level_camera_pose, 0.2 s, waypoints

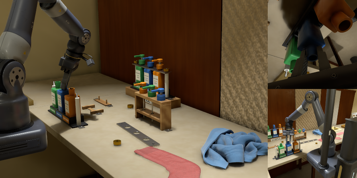R -303 406 1739, -35 93 4, -10 0 -99, 23. Base. Camera 549, -1 24 97, 100 3 0
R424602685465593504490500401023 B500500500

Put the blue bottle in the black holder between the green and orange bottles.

R424603685464593504490500401019
